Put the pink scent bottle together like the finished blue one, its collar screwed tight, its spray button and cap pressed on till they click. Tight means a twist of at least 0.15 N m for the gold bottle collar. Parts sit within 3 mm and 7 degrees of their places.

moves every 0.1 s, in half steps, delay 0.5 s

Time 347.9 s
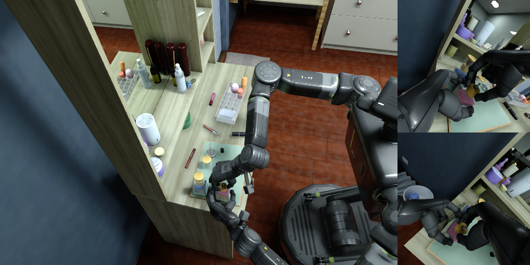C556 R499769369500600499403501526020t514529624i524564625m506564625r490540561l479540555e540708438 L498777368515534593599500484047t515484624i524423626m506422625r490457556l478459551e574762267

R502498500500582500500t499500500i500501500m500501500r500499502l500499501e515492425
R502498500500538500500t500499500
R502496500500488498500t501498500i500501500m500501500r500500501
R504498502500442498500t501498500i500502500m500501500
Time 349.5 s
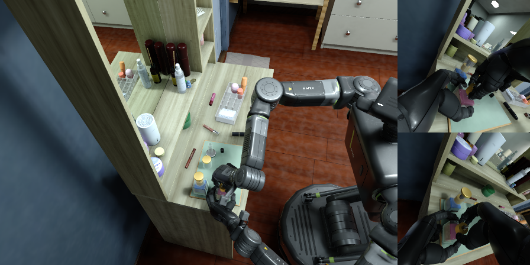C556 R499769369500600500432500574020t516530624i524564625m506565625r490540563l479539557e540708424 L498777368515534593599500484047t515484624i524422626m506422625r490457556l478459551e574762267

R502498502500542500500t505527490r500501497l500501498
R502498502500536500500t506526490i498488496m499486494l500501498
R502496502500532500500t507524491e507498470
R504496502500528500500i498490497m499487495r499501499l500501499
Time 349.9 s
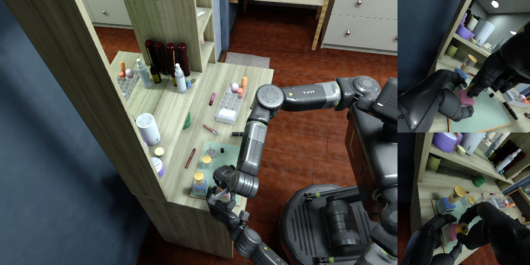C556 R499769369500600500458500591019t513530624i524564625m507565625r490540560l479539555e540711416 L498777368515534593599500484047t515484624i524422626m506422625r490457556l478459551e574762267

R504496502500524502500t508523492e507492476
R504496502500516500500t509523492r499501499l500501499
R502496502t510522492r500502499
hold
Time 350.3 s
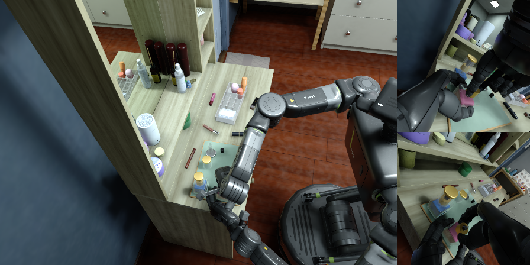C556 R498769369501600500485500599019t511530624i524563625m507566625r491541557l479540552e542712410 L498777368515534593599500484047t515484624i524423626m506422625r490457556l478459551e574762267

hold
R504496502498490500500t510520493i498492497m498488495
R504496502498480500500t505509498i499496499m499494498
R504496502500468500500t499500500i500501500m501500500
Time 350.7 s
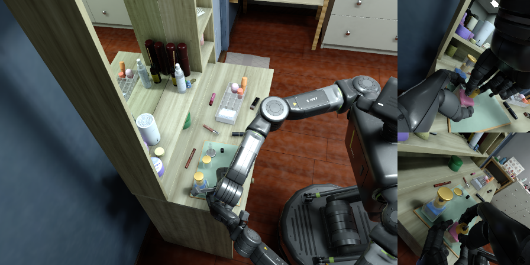C556 R499769369500600501499499600019t511530624i524563625m507566626r490542556l478542551e543711407 L499777368516534593599500483047t515485624i524423626m506422625r490457556l478459551e574762267

R502498502500458502500t499499500m501501500
R502498502500438500500t499499500i500501500m500502500e490496546
R502498504500424500500t504506499i499498500m499496499r500497510l501497509
R504498504498426500500t505519495i498492498m499490497r500497508l501498507e491500562
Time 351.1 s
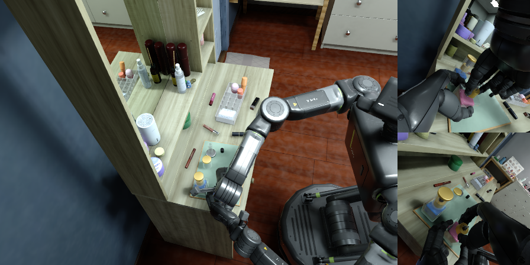C556 R499769369501600500494500600020t512530624i524563625m506566625r490543556l478542551e542711409 L498777367516534593599500483047t515485624i524423626m506422625r490457556l478459551e574762267

R502496502498442500500t505529490i498486496m499486495r500499503l500500503
R502496502500466500500t503532487i498484494m499486494r500500497l500500498
R502496502500490500500t501531487l501500498
R502496502500510500500t500530488r500500497l501501498
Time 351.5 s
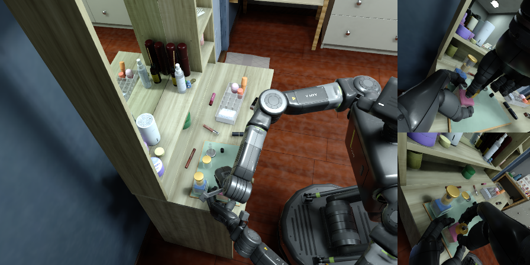C556 R499769369500600501459500591024t512527624i524565625m507568626r490543556l478541551e540709418 L498777367515534593599500484047t515484624i524423626m506422625r490457556l478459551e574762267

R500496502500524500500t499529488i497485495l501501498
R500496502500536500500t499528489i497486496m500487495r500501497l500500498e501524470
R502496502500546502500t500527490i497487496m500488495l500500498
R502498502500548502500t501525491i498488496
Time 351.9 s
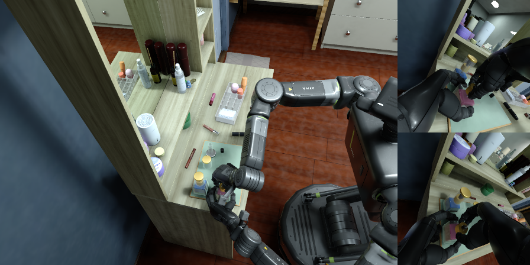C556 R499769369500600500430500571019t516531624i525564625m506565625r490540561l479540555e540708425 L498777368515534593599500484047t516485624i524423626m506422625r490457556l478459551e574762267

R502498502500546500500t503523492i498489496m500488495r499501499l500501499
R502498502500544500500t505522493i498490497l500501499
R502496502500542500500t506521493i498492497m499488495r500501499
R504496502500536500500t508521493r500501499e507494468
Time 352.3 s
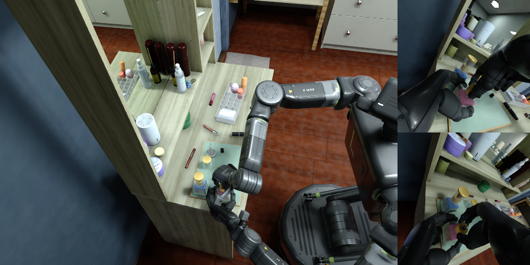C556 R499769369501600500445500584019t512530624i524564625m506565625r490541558l479540553e540711420 L498777368515534593599500484047t516484624i524423626m506422625r490457556l478459551e574762267

R504496502500532500500t509520494i498493498e507486470
R502496502498526500500t511520494
R502496502498520500500t512521493i497492497e505492480
R504496502500512500500
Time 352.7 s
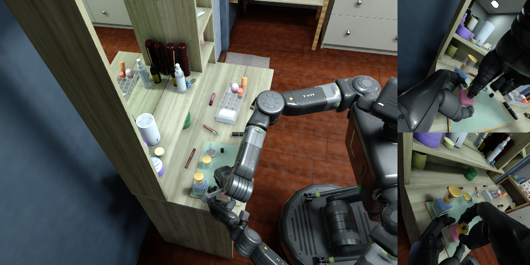C556 R498769369500600500475500597019t507531624i525562625m507567626r490542557l478541551e541714412 L498777368515534593599500484047t516485624i524423626m506422625r490457556l478459551e574762267

hold
R504498502t511523493m499486495
Rt511524492i498492497m499485494
Rt512524492
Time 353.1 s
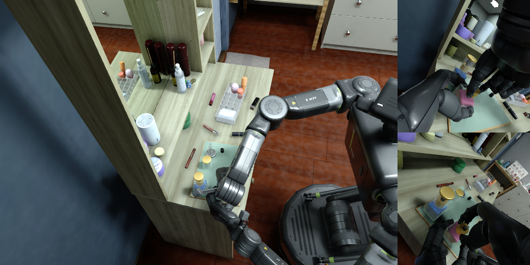C556 R498769369500600500495500600018t506531623i525562625m507567626r490543556l478541551e542712408 L499777368516534593599500483047t515485624i524423626m506422625r490457556l478459551e574762267

R504498502500496500500t506512497i499496499m500492497
R504496502500486500500t499500500i499500500m500500501
R504496502498474500500t500499500i500501500m500501500 Lt502483498m500508499
R504498502498464500500t500499500i500502500m500501500
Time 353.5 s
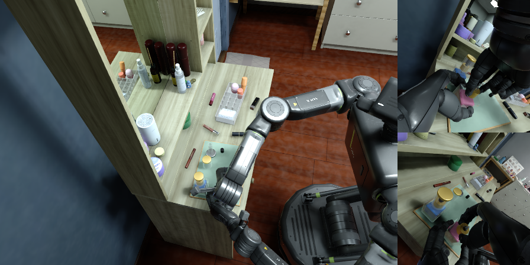C556 R498769369500600500499500600018t508531624i524562624m507567626r490543556l478541551e543711407 L499777368516534593599500483047t515485624i524423626m506422625r490457556l478459551e574762267

R504498504500448500500t500499499i500502499m500502499e492494540
R504498504500426500500t500498500i500502500m500503500e488496557
R504498504500420500500t507501501i499502501m499494500r500498510l501498508e491498566 Lt501484498i499507499m499506499
R502498502500430500500t507500501i499503501m499494500
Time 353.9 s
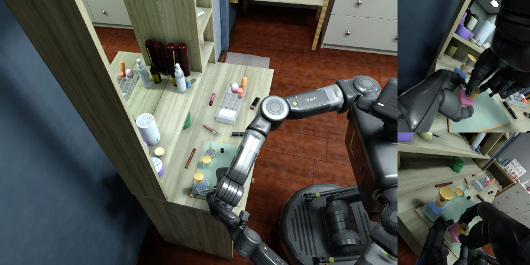C556 R498768369500600500490500599022t508529624i525563625m507568626r490543556l478541551e542710409 L499777367516534593599500484047t515485624i524423626m506422625r490457556l478459551e574762267

R502498502500454500500m500493499 Lt501485498
R502498500500478500500t502507498i499498499m500497498
R502498500500500500500t501517495i499492498m500494497r500500498l500500499
R500498500498518500500t501520494i499491498m500492496r500500497l500500497
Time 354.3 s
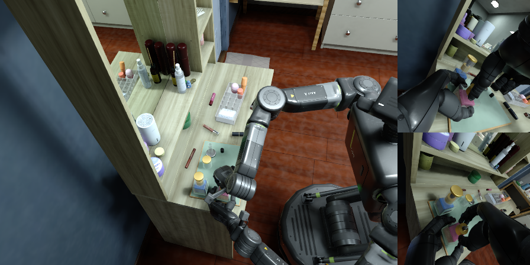C556 R499769369500600500446500584026t510527624i525566625m507569626r490542558l479541553e540709420 L498777367515534593599500484048t516485625i524423626m506422626r490457556l478459551e574762267

R500496502498532500500t500519494i499492498m500491496r500500497e499522476
R502496502500542500500t501521493i499491498m500489496r500500497l501500498
R502498502500548500500t503521493r500500497l501501498 Lt501484498
R502496502500548500500l501501498
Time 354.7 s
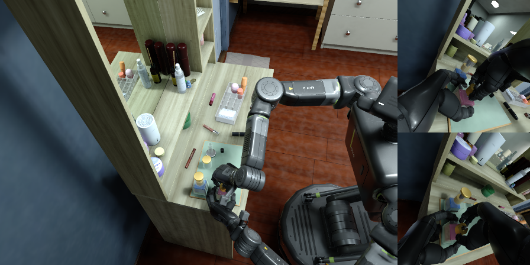C556 R499769369500600501431500572022t515529624i523566625m506565625r490541565l479539559e540708425 L498777367515534593599500484048t516485625i524423626m505422626r490457556l478459551e574762267

R502496502500546500500t506523493m499487495r500500497l500500498
R502496502500542500500t508526491i498491497m498485494l500500498
R502496502500538500500t510528490i498491497m498484493r500501497l500500498e507502466
R502496502500536500500t512528489i498490496m499483492l500501498e507496466
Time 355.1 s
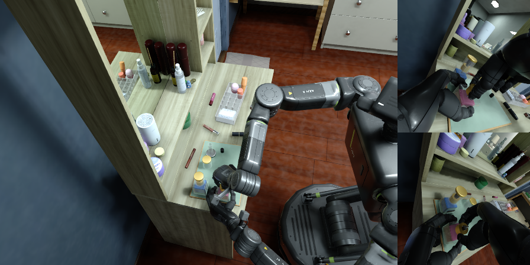C556 R499769369500600500452500588020t511530624i524564625m507565625r490540561l479540555e540711419 L498777367515534593599500484048t516485625i524423626m506422626r490457556l478459551e574762267

R502496502500530500500t513527490i498490497m500484493e507490470
R502496502500524500500t514526491r500501499l500501499
R502496502500518500500e507494482
Rt516524491i497492497r499501499
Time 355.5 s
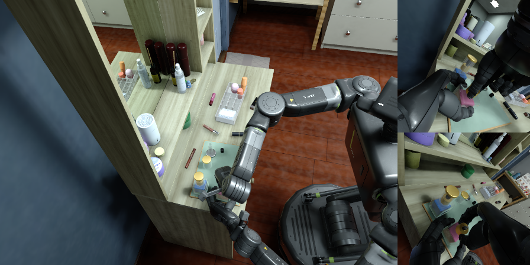C556 R499769369500600500480500598018t507531623i524563625m506566626r490541558l479540553e541713412 L498777368515534593599500484048t515485625i524423626m506422626r490457556l478459551e574762267

Rt516523492m498485494r499501499
Rt517522492i497493497m498486494
Rt516522493i498491497m498487495 Lm500508498
R500498502498500502500t511516496i498492498m500492497
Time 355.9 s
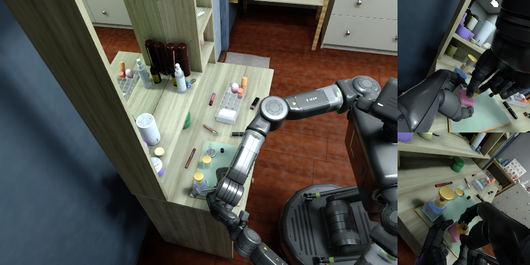C556 R498769369500600501498499600018t506531623i525562625m507566625r490542557l478541551e542712407 L498777367516534593599500483048t515485625i524423626m506422626r490457556l478459551e574762267

R500498502498492502500t503505499i499496499m501498499 Li499510498m500509497
R500498502500480500500t498499500i500499500m501502501
R500498502500470500500t499499500i500501500m500502500 Lt500484497
R500498502500458500500t500498500m500503500 Lt501483497m500509498
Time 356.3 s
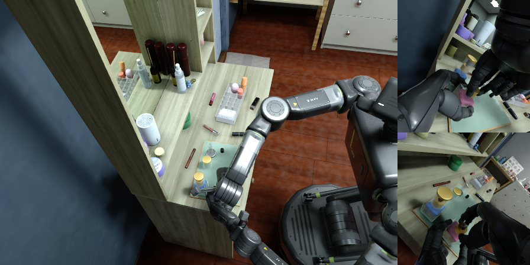C556 R499769369501600501499499600018t510531623i524565625m506563625r490543556l478541551e543711407 L498777367516534593599500483048t516484625i524422626m506421626r490457556l478459551e574762267

R502498502500438500500t500498500i500502500m500502500e490496548 Lt501482496i500510498m500510498
R502498502500422500500t507506500i499498500m500497500r500498510l501498508 Lt501481496
R502498502498424500500t508518496i498492498m500491497r500498508l501498507e491502562 Lt501481497
R502496502500440500500t508528490i498487496m499486494r500500503l500499502
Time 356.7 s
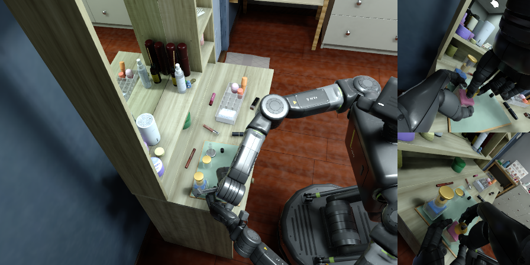C556 R499769369500600500486500599022t508529624i524566625m506566626r490543556l478541551e542710410 L498777368515534593599500484047t516484625i524422625m506421625r490457556l478459551e574762267

R502496502500466500500t505531487i498485495m499485493r500500497l500500498 Li499511499
R502496502500490500500t503531487m500487494r500500497
R500496502498512500500t502530488m500487495r500501497l501501498 Lt500482497
R500496502498526502500t501530488r500501497l501501498
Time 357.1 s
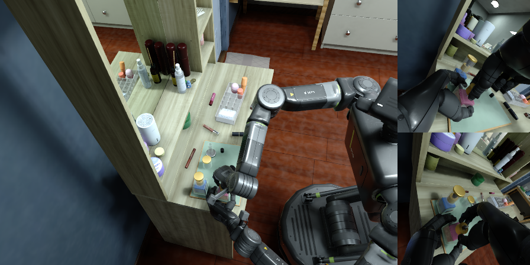C556 R499769369500600500441500581021t512530624i524566625m506566625r490540563l479539557e540708422 L498777368515534593599500484047t516484624i524422625m506421625r490457556l478459551e574762267

R500496502500538502500l501501498e501522470
R500496502500544500500t502528489i498486496m500487495r500501497l500501498
R500496502500548500500 Lt500483497i499510498m500509498
R502496502500548500500t506526490i498488496m500487494l500501498 Lt500484497
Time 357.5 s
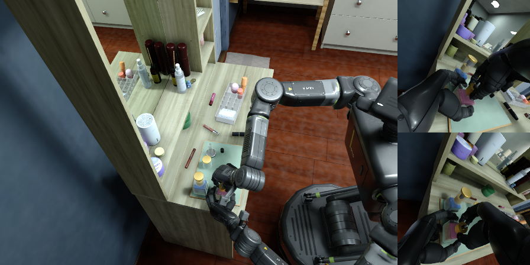C556 R499769369500600500432500573019t513531624i524566625m506564625r490541560l479540555e540708425 L498777367515534593599500484047t516484624i524422625m506421625r490457556l478459551e574762267

R502496502500544500500t508525491i498490497m500487495r500501499
R502496502500540500500t509523492i498491497m500488495 Lt500483497i499509499
R502496502500536500500e507496464
R502496502500532500500t510522493i498492498e509486468 Lt500480497i499510499m499510498
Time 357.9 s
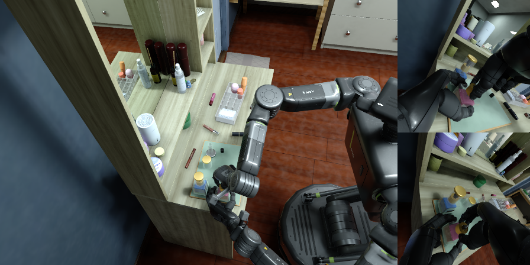C556 R499769369500600500452500588018t508532623i524565625m505565625r490542557l479541552e540711420 L498777367515534593599500484047t516484624i524422625m506421625r490457556l478459551e574762267

R502496502500526500500t511521493
R502496502500522500500t513521494i498493498e507494478 Lt501480497
Lt502481497
Rt513520494m500489495
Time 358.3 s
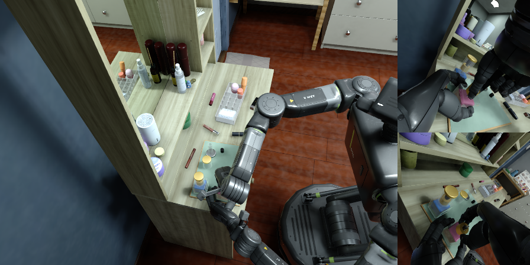C556 R498769369500600500484500599017t505532623i524563625m506566626r490543556l478542551e541713411 L498777368515534593599500484047t515484624i524423625m506422625r490457556l478459551e574762267

R502496502t513519494m500490496 Lt501483497m500509498
Rt513518494 Li499510498
Ri498491497
Rt506509498i499495499m500495498
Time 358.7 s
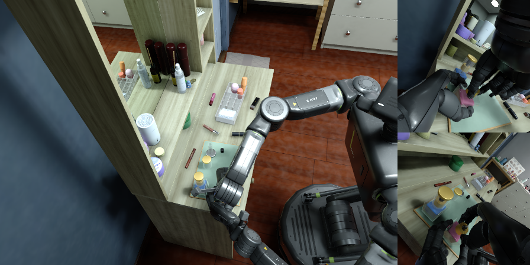C556 R499769369500600500498500600017t505533623i524564625m506565625r490543556l478542551e542712408 L498777367515534593599500484047t515484624i524422625m506422626r490457556l478459551e574762267

Rt499500500i500499500m500500501
Rt500499500i500501500m500501500
Rt501499500i500502500m500502500 Lt500482497m500510498
Rt501499500i500502500m500502499
Rt501498500i500503500m500502500 Lt501481497
Rt505489501i500508500m500508500r500498503l500499503
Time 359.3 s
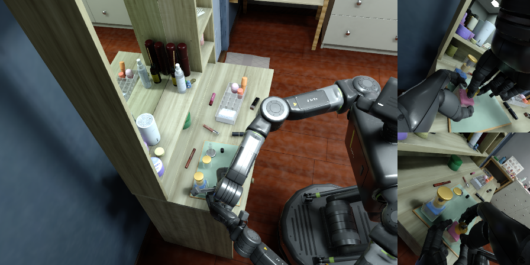C556 R499769369500600501499499600018t506532623i524565625m507565625r490543556l478542551e542711407 L498777367515534593599500484047t516484624i524422625m506421626r490457556l478459551e574762267

Rt508488501i499508500m500509500r500497504 Lt501482497
Rt507491501i499505500m500506500r500498506l501498506
Rt504497500m500501500l500499504
Rt502500500l500500503
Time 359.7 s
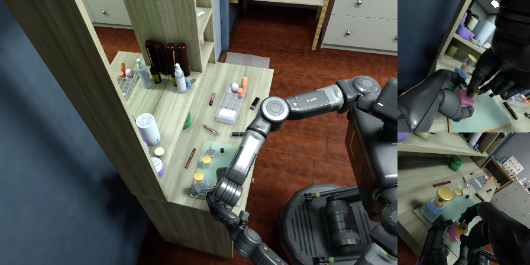C556 R499769369500600500499500600022t505530623i524567625m507568625r490543556l478542551e542711407 L498777368515534593599500484047t515484624i524422625m506422626r490457556l478459551e574762267

Rr500500502l500500502
Rt501500500r500500502
R502496502r500500502
Rr500500502l500500501
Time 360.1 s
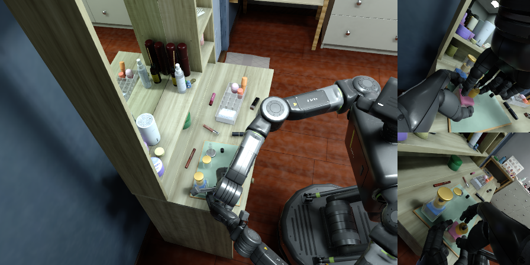C556 R498769369500600500499500600042t513518624i524575625m507576625r490540561l479540556e542711407 L498777368515534593599500484047t515484624i524422625m506422626r490457556l478459551e574762267

hold
hold
Rl501499501
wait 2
R502498502500488500500t501505500i500494500m500494500
R502498502500474500500t501511500i500489500m500489500
R502498504500464500500t500511500i500488500m500488500
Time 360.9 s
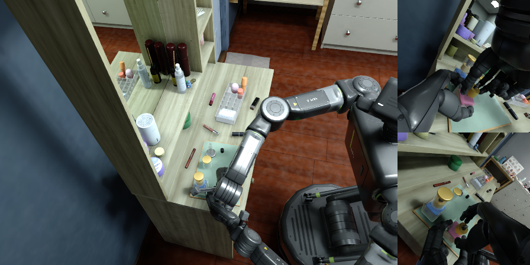C556 R498768369500600500499500600042t514519624i524575625m507576625r490540566l479539560e543711407 L498777368515534593599500484047t515484624i524422625m506422626r490457556l478459551e574762267

R500496504498462500500t500510500i500494500m500494500
R500498502498468500500t500499500i500499500m500499500
R502498500500478500500t501510497i499494498m499494497r500500499l500500499
R502498500500488500500t501521492i498488496m499489495r500500497l500500497e498506506
Rt502529488i498485494m499485493l501500497
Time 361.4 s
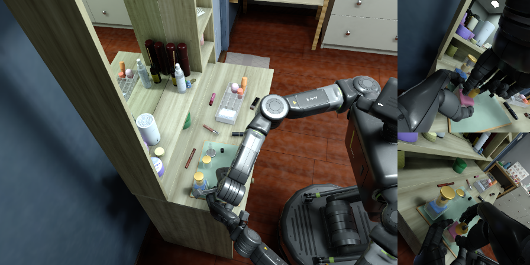C556 R498768369500600501484500599024t515527624i524566626m507566626r490540566l479539560e542710410 L498777367515534593599500484047t515484624i524422625m506422626r490457556l478459551e574762267

Ri498485495r500500497
Rt501525491i498486496r500500497l501501497
R502496502500508502500t500519494i498490497m501488496
R500496502500516502500r500500497l500500498e501514486
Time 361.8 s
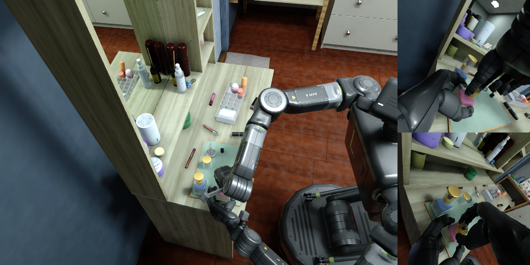C556 R498769369500600500467500594020t516530624i524564625m506565625r490540565l479539559e541708414 L498777367515534593599500484047t515484624i524422625m506422626r490457556l478459551e574762267

R500496502500522500500t500519494m500489496r500500497l500500498
R498498502500528500500t501518494i499491497l500500498
R498498500500530500500m500489496r500501498l500501498
R500496500500528500500t503517495i499493498
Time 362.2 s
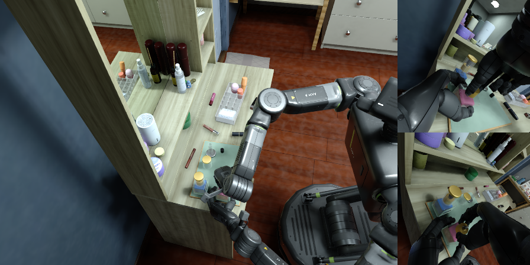C556 R498769369500600500469500595019t516530624i524563625m505565625r490540561l479540555e541709414 L498777367515534593599500484047t516484624i524422625m506422626r490457556l478459551e574762267

R500496502500522500500t505520494i498492498m500487495l500501499
R498496502498518502500t506523492i498490497m499486494r499501499l500501499e503496478
Rt508525491i498489496m499484493
Ri498490496r500501499l500501499
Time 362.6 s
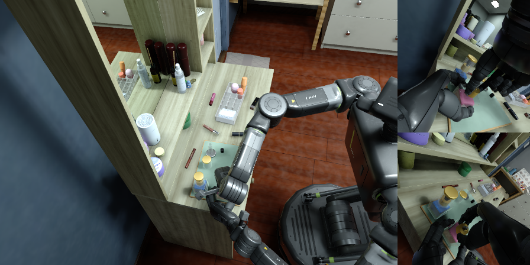C556 R498769369500600500487500599019t512530624i524562625m506566626r490540558l479540552e542712409 L498777367515534593599500484047t515484624i524422625m506422626r490457556l478459551e574762267

R502496502500500500500t510524492i498491497r500502499
hold
hold
Rt505512497i499496499m499492498
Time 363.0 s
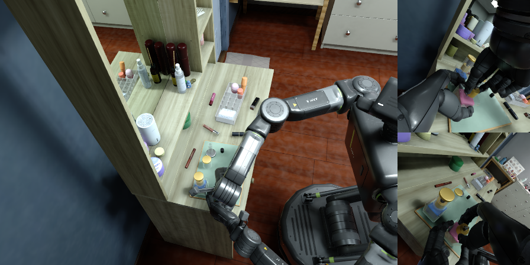C556 R497768368500600500499500600019t510530624i524561625m507566626r490541557l478541551e543712406 L498777367515534593599500484047t515484624i524422625m506422626r490457556l478459551e574762267

Rt496499500i500501500m500499500r500499500
Rt496498500m500501500
Rt497498500i500501500m500501500
Rt498498499i500502499m500501499
R502494502t499497499i500503499m500502499
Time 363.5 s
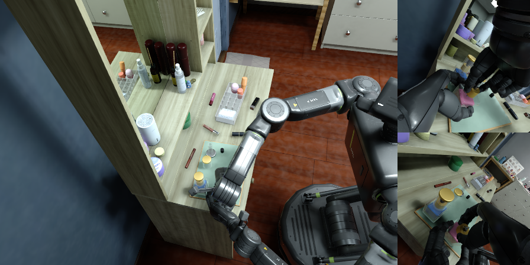C556 R497768369500600500499500600018t515530624i524561625m507566626r490543556l478542551e543712406 L498777367515534593599500484047t515484624i524422625m506422626r490457556l478459551e574762267

R502480502t501492500i500511500m500507499r500499502l500498503
R504464506t503492501i500511501m500508499r500498506l500499503e504468502
R509446520498496508500m500504500r500499505l501498506
R514436539497492514500t503504500i499497500m500496500r500499508l501499507
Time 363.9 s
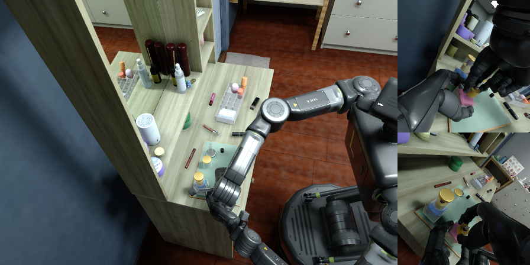C556 R497768368500600500499500600024t511527624i524563625m507569626r490542556l478542551e543711406 L498777367515534593599500484047t515484624i524422625m506422626r490457556l478459551e574762267

R521450569497488520500m500495500r500500505e492444602
R528474591497486522500m500495500e505428618
R532498603497484522500t500504500i500499500m500499500e515434621
R532512605497484520500t501510498i500497499m500496498r500500498l500500498
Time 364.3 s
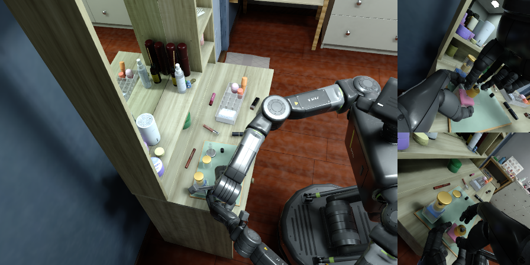C556 R498762370498600500498500600041t514519624i524574625m507576625r490540561l478540554e543706409 L498777367515534593599500484047t515484624i524422625m506422626r490457556l478459551e574762267

R530524603495486520500t499500500i500501500m500499500r499500500l500499500e517498619 Lt502483497i499509499
R528532599495486522500t500504499i500497500m500496499r500500499l500500499
R524538599497486522500t500495501i500501501m500500501r500500501l500500501
R520540593497484522500t500496501
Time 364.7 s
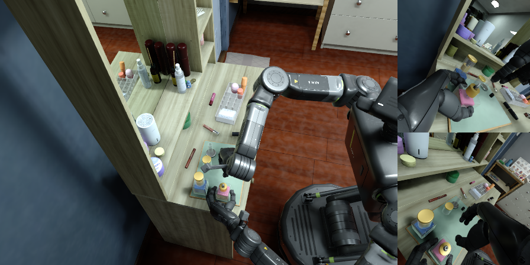C556 R502756386482598497488501599030t515525624i523570625m507570625r490540566l479539560e543692432 L498777367515534593599500484047t515484624i524422625m506422626r490457556l478459551e574762267

R515548581497486520500r500500501
R509550568497488518500
R498544544499492514500
R491534522498494508500
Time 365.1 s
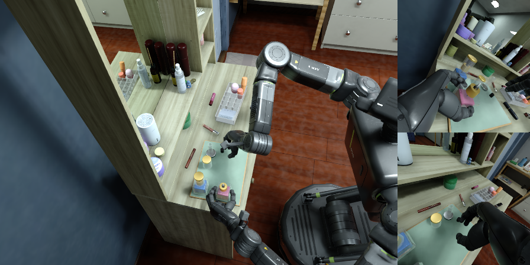C556 R506762407467594491477502597024t515529623i523568625m507567624r490540565l478539559e548692456 L498777368515534593599500484047t516485624i524423625m506422626r490457556l478459551e574762267

R492518506
R498506502500500502500
hold
hold
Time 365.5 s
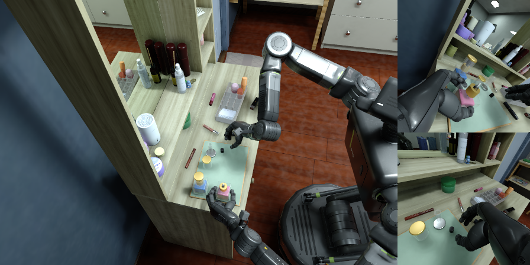C556 R507772420457589485469500595029t515525624i523569625m507568625r490540566l478539560e554698471 L498777368515534593599500484047t516485624i524423625m506422626r490457556l478459551e574762267

hold
R494508496
R486518495
R482526493
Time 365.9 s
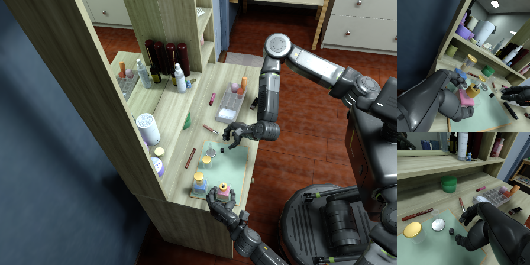C556 R506775421455588485468500595029t515525624i523569625m507568625r490540566l478539560e553700472 L498777368515534593599500484047t516485624i524423625m506422626r490457556l478459551e574762267

R480528493 Lm500509498
R482526493
R486522495t500503500i500497500m500497500
R490514496t500506500i500495500m500495500 Lt501482497
R494510498i500495500m500495500
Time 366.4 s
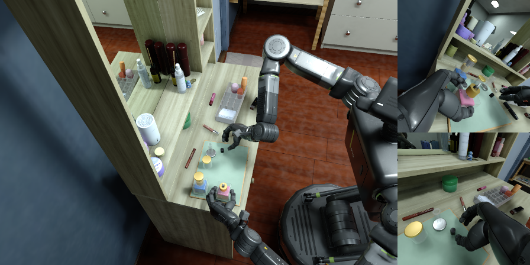C556 R504777420455588485468500595029t515525624i523569625m507568625r490540566l478539560e552702470 L498777368515534593599500484047t516485624i524423625m506422626r490457556l478459551e574762267

R498504498t500505500i500495500m500495500
R500500500t500504500i500495500m500495500
Rt500504500i500495500m500495500
Rt500504500i500495500m500495500
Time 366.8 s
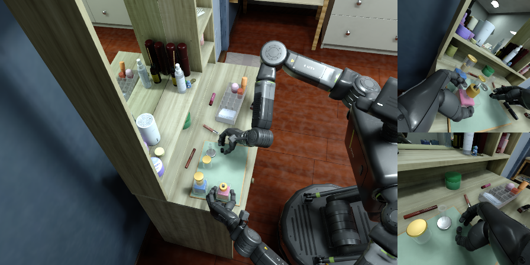C556 R500783419455588485468500595026t515526624i523567625m507567625r490540566l478539560e550705467 L498777368515534593599500484047t516485624i524423625m506422626r490457556l478459551e574762267

Rt499500500i500494500m499500500
Ri500494500
Rt500506498i500498499m500497499
Rt502515496i499496498m500493498r500500498l501500498
